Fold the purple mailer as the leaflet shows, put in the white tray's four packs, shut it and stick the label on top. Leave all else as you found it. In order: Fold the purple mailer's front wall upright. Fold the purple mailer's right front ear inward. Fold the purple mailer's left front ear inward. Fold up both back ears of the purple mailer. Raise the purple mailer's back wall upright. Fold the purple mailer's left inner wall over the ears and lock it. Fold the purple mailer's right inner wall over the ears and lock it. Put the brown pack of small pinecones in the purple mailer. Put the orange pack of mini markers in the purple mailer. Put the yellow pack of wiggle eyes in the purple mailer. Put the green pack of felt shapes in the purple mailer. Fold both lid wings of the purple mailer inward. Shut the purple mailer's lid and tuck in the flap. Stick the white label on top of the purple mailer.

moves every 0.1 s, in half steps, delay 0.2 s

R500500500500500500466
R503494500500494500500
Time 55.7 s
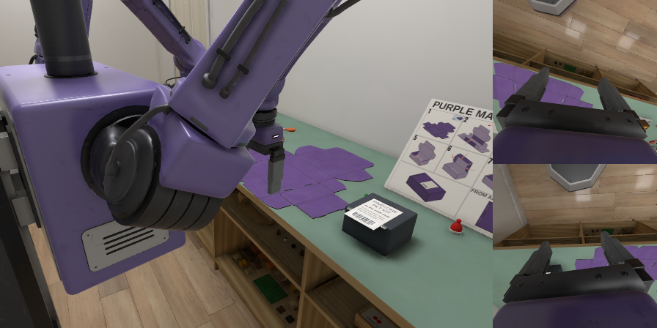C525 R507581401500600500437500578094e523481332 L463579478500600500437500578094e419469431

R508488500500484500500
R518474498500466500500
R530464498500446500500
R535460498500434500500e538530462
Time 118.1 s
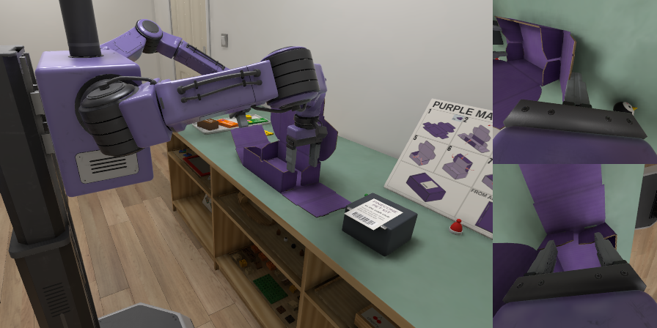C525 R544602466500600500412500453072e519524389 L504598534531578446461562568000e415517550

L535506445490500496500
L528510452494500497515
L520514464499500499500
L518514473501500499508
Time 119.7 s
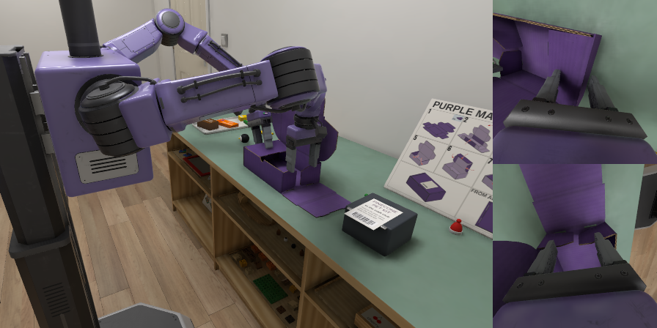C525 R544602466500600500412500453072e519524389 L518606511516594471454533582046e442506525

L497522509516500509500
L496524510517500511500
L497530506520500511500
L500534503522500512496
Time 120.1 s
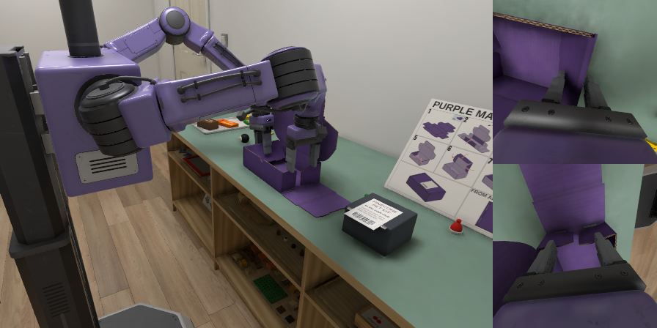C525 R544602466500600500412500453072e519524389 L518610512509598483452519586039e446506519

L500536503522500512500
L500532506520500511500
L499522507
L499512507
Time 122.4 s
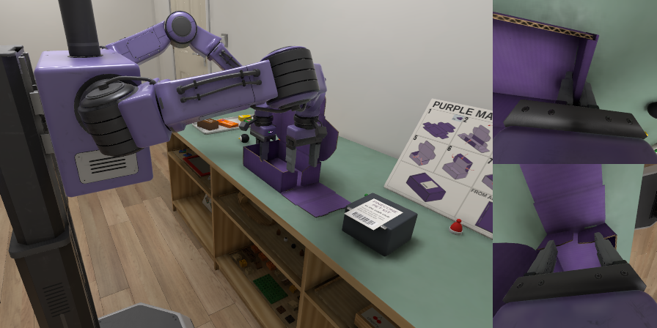C525 R544602466500600500412501453072e519524389 L517616515500600501451500587013e452509511

L501524501499500501507
L501528501
L500530503499500501507
hold
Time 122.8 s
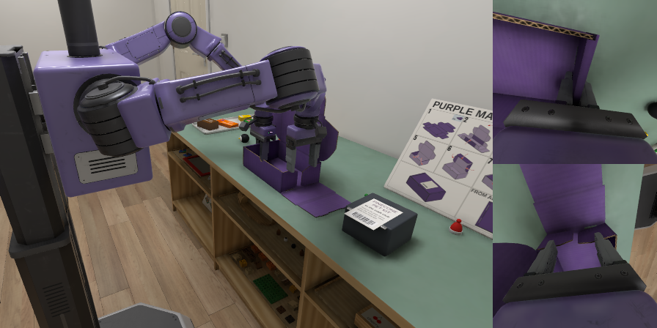C525 R544602466500600501412501453072e519524390 L517617515500600501451500587014e452509511

hold
hold
hold
hold
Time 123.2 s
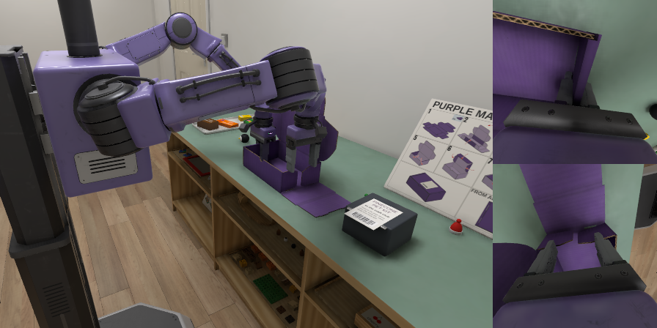C525 R544602466500600501412500453072e519524389 L517618515501600501451500587014e452510511

L499510501499500501512
L499502501
L501498501
L503490500
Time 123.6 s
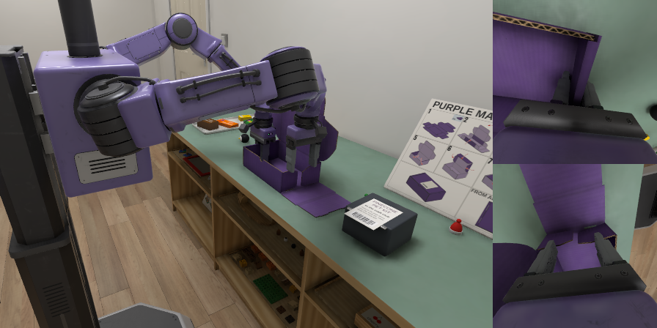C525 R544602466500600500412500453072e519524389 L516618515500600500451500587026e452510511

L503456500
L503418500
L503390503
L500394506
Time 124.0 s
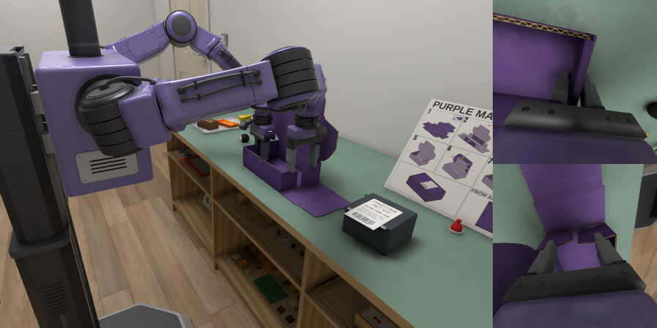C525 R544602466500600500412500453072e519524389 L516611515500600500451500587026e450505511

L495426514
L491468519
L493504519
L498524511
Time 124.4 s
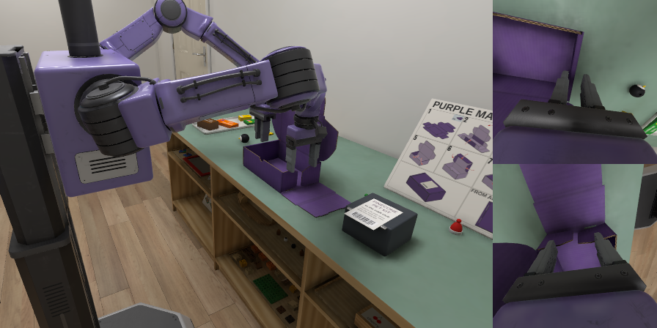C525 R544602466500600500412500453072e519524389 L515597517501600500451500587026e445497511

L502532504
L503530500e507516507
L503526500
L501526501
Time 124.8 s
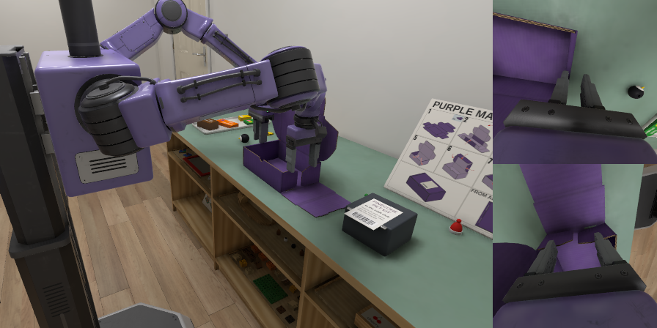C525 R544602466500600500412500453072e519524389 L515600518500600500451500587026e446499512

L503528503
hold
L502526504
hold
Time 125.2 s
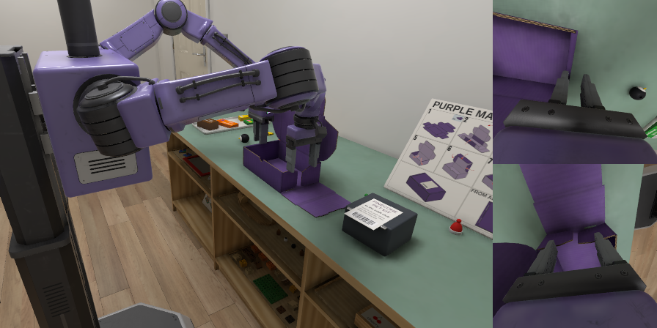C525 R544602466500600500412501453072e519524390 L515601518501600499451501587026e445500513

hold
R501498499 L502500504503500503500
R501480496499502501500 L501480501503500503506
R501458490500516500500 L508474491
R498440487500534500500 L512478478
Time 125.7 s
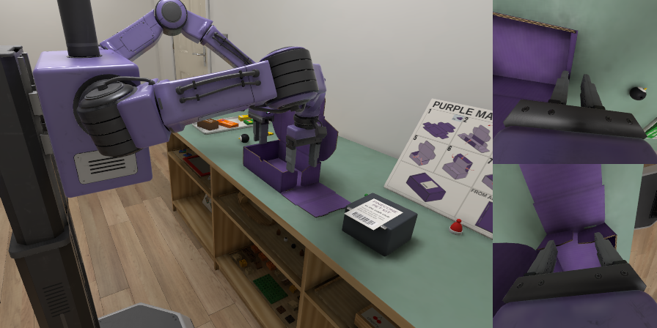C525 R544602466500600500412500453072e519523389 L515601518500600499451501587030e445499513

R495444485500552500500e491460486 L508498477
R498462487500562500460e493470490 L502518489
R503480491500568500460 L501532499
R503488494500568500460 L503536503
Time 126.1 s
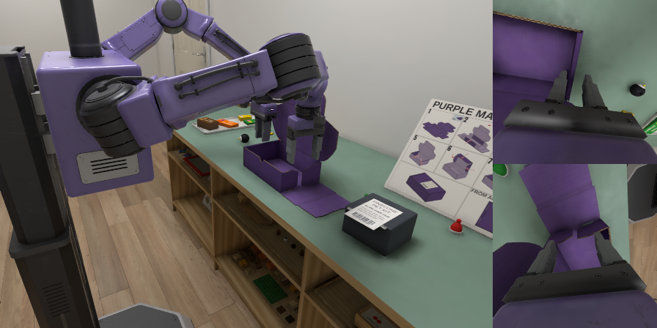C525 R543593463500600500403500474071e518516386 L516598515500600500451500587032e446499510

R501488493500570500468 L501536501
R500486492500568500500 L499534499500500500474
R500488492499568501500e490478502 L499524499
R500488492499564501500e492482500
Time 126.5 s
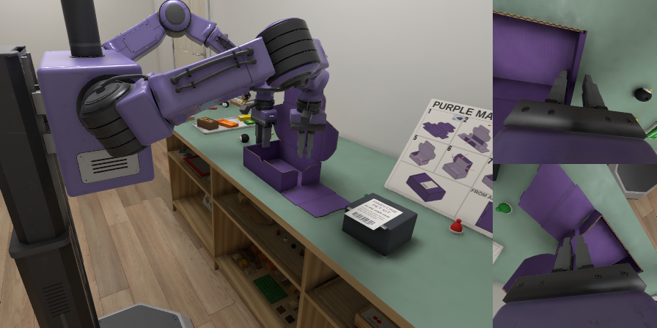C525 R544590462500600500401500517000e516511386 L517604515500600500451500587032e448502511

R500492494500552500500
R501494496500536500500
R501498499500520500500
hold
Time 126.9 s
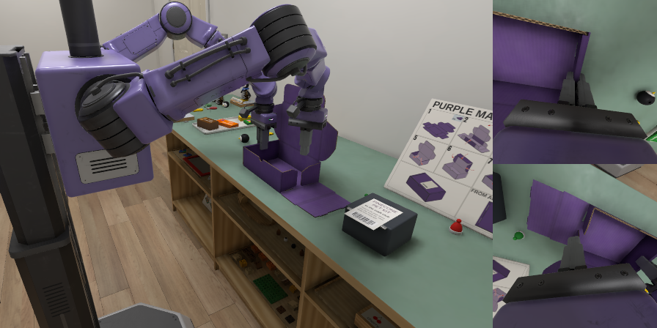C525 R544588461500600500414500551000e514508386 L517606515500600500451500587009e448503511

hold
hold
R501500501
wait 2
R503502503
hold
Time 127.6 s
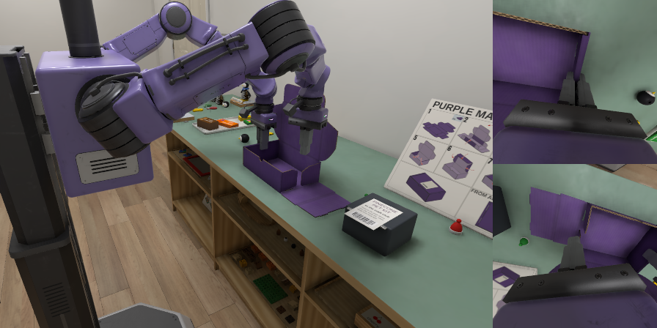C525 R544588461500600500417500556000e514508386 L517606515500600500451500587009e448502511

hold
hold
B501500501
B508500511
B520500528
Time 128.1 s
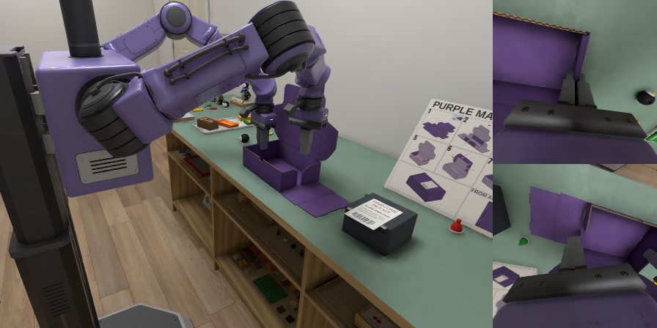C525 R544588461500600500417500556000e514508387 L517606515500600500451500587009e448502511

R503502506 L502506507 B532501546
L503506511 B537502553
R502504510 B534502549
B524501533
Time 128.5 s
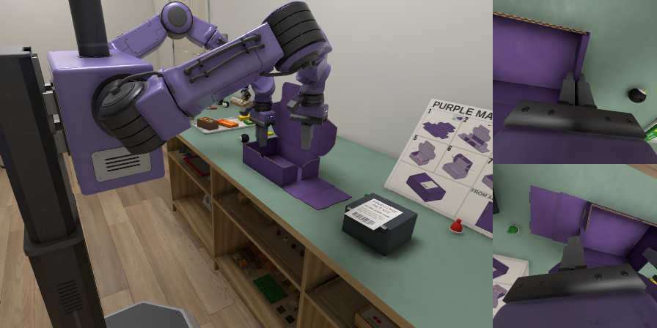C525 R548588478500600500412500548000e527508405 L516606529500600500443500582009e448502521

R496498496 B510500513
R498496490 L496506493
hold
hold
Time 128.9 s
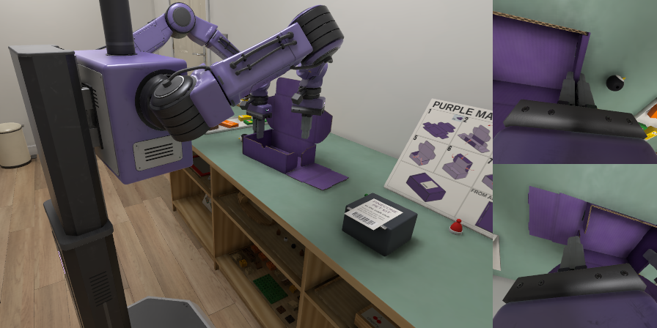C525 R550588495500600499409500541000e534508416 L514606544500600500436500577009e447502527

hold
R503502503 L502502504
R510502490503504503500
R519502477506510508500
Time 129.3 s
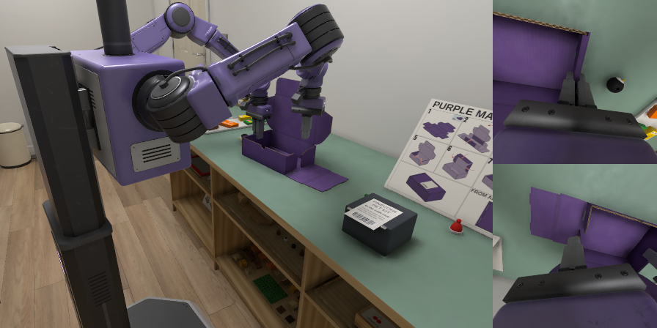C525 R550588493500600500409500541000e533508415 L514606542500600500437500577009e447502526

R537502455512520517500 L500502500
R552502439518528522500
R564504426519534526500e527530404
R567510420521536528500e523536403
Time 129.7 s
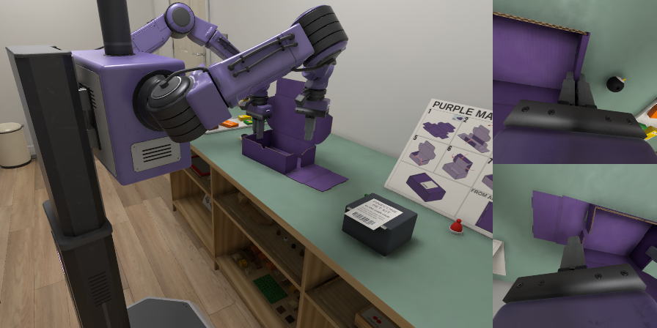C525 R554588489494600505412493548000e536509406 L514606543500600500437500577009e447502526

R570520423519534526500e519544413
R569532427516532524500e513548425
R569540433516528521500
R565544437513524518500
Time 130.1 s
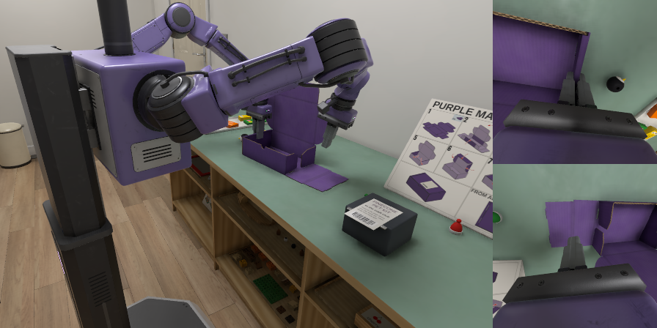C525 R566590475481596520427472563000e540516391 L514606543500600500437500577009e447502526

R554536449512520514500
R537526464507514510500
R518514481
R507506493
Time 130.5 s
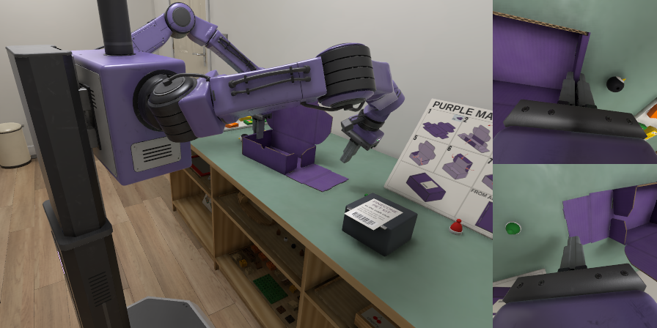C525 R577597464474591531441459570000e541523384 L514606543500600500437500577009e447502526

R501502499500500500500
R501500501
hold
R500502503
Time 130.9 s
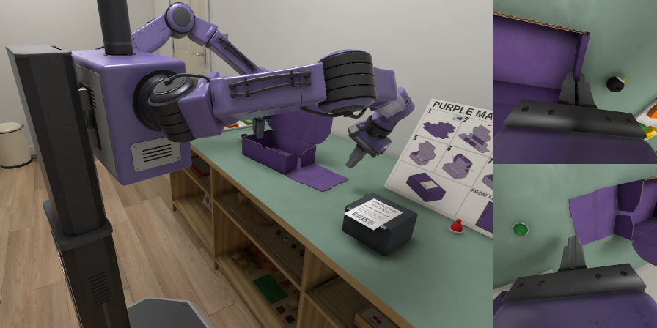C525 R579598463473591533443458570000e541524383 L514606543500600500437500577009e447502526

R500514503 L497502503493500496500
R500532506 L495504506487500490500
R497562509 L493502507483500486500
R495584511 L493502507484500488500
R493582510 L496502507488500492500
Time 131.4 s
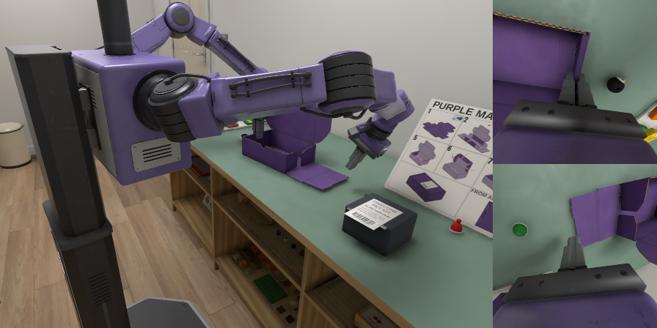C525 R579602463473591533443458570000e542526385 L514606543504600496437506577009e444502530

R490562510
R480536525e503516514 L499502501
R466514542e502506516
R466486545503500503500
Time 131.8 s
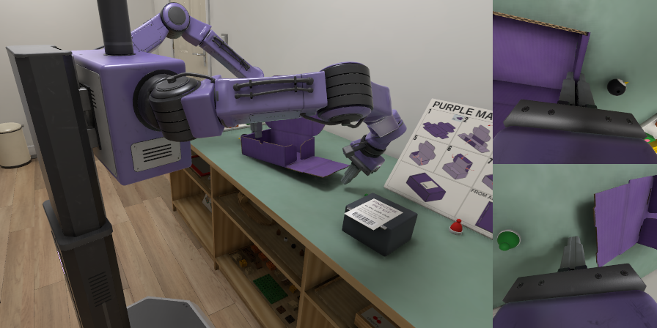C525 R577615465473591532443458570000e543531389 L513606544509599490437514577009e441502534

R474462533506502505500 L500502500
R481442526512502508500 L503502497506500505500
R477434530516500512500 L505502491512500508500
R469434539520500516500 L507502490516500512500
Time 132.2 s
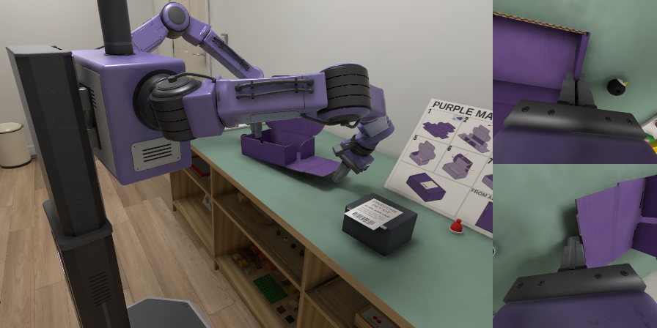C525 R572612472472590534444455570000e543529390 L513606544509599490437513577009e442502533

R462438549523500519500 L507502490516500512500
R452448559526500522500 L505502494512500508500
R448460564526500522520
R449478562522500518500 L501502499501500501500
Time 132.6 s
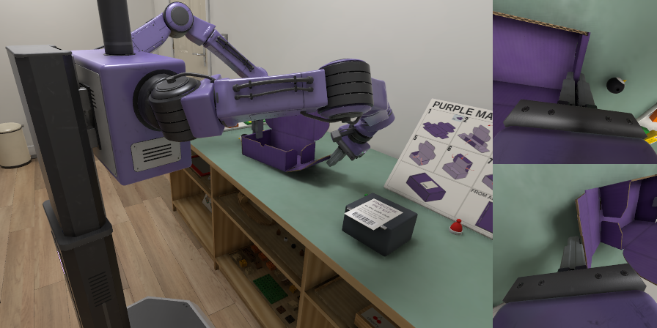C525 R566601479463581545449442563000e543528388 L514606543501600499437502577009e447502527

R455494557514500511531 L500502500
R462506549e503514523
R466510542503500503514
R474512533
